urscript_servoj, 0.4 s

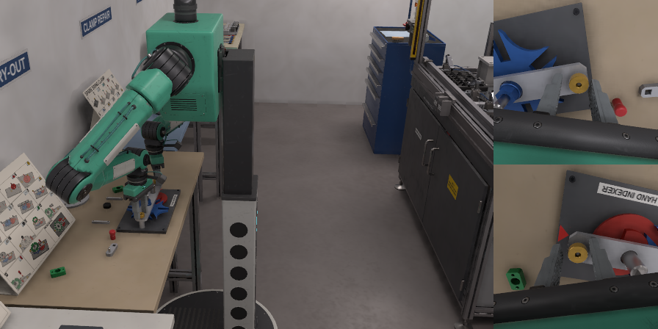R joints 5 37 -70 127 -163 93 53, 212 -122 67, -1 0 -100, -37 93 0, 35. L joints 46 39 -114 128 30 -78 -96, 216 135 70, -1 0 -100, 36 93 0, 35. Torso joints 905. Base. Camera -230 1693 1009, 4 -90 -43, -100 -5 1
servoj([0.0895, 0.6482, -1.2217, 2.2160, -2.8392, 1.6265, 0.9233]) # right
rq_move(174) # right
servoj([0.7952, 0.6736, -1.9842, 2.2329, 0.5170, -1.3608, -1.6842]) # left
rq_move(174) # left
set_torso([0.905])
set_base([0.000, 0.000, 0.0000])

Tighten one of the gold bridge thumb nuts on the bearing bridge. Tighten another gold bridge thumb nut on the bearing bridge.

servoj([0.3207, 0.6886, -1.4770, 2.2186, -2.7594, 1.5615, 0.2416]) # right
servoj([0.5727, 0.7279, -1.7374, 2.2344, 0.4685, -1.4492, -0.9925]) # left
